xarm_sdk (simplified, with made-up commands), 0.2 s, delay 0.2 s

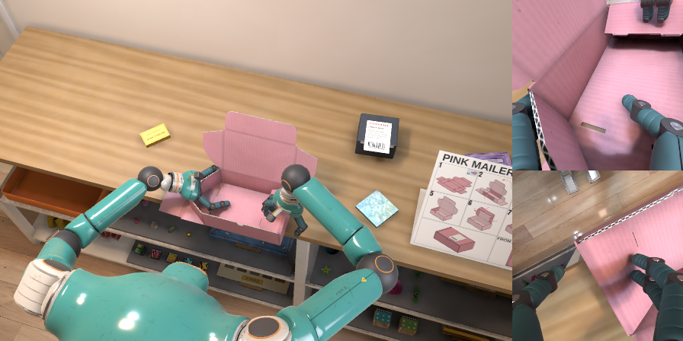R 466 -154 66, -3 12 -99, 40 91 10, 86, tips 0 -52 145, 12 51 147, -12 51 147. L 540 47 23, 35 -80 -48, -94 -29 -19, 74, tips 0 40 145, 12 -52 146, -12 -50 146. Base. Camera -222 -340 1459, 50 19 -84, 29 -96 -4
right.set_servo_cartesian([466.3, -154.3, 66.3, 174.2, -4.6, 156.5])
right.set_gripper_position(577)
right.move_thumb(0.0, -51.6, 145.3)
right.move_index(11.5, 51.2, 146.8)
right.move_middle(-11.5, 50.9, 146.8)
left.set_servo_cartesian([540.0, 46.9, 23.2, -159.1, -58.7, -90.8])
left.set_gripper_position(500)
left.move_thumb(0.0, 40.0, 145.0)
left.move_index(11.5, -52.1, 145.8)
left.move_middle(-11.5, -50.5, 146.4)
base.move(0.0, 0.0, 0.0)

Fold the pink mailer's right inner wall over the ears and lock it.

right.set_servo_cartesian([468.5, -156.2, 63.8, 174.2, -3.9, 158.1])
right.set_gripper_position(562)
right.move_thumb(0.0, -51.1, 145.7)
right.move_index(11.5, 50.3, 147.1)
right.move_middle(-11.5, 46.4, 147.4)
left.set_servo_cartesian([537.4, 46.9, 12.0, -158.4, -57.4, -91.7])
left.set_gripper_position(546)
left.move_thumb(0.0, 48.5, 145.7)
left.move_index(11.5, -48.7, 146.5)
left.move_middle(-11.5, -50.3, 146.3)
base.move(0.0, -0.1, 0.0)
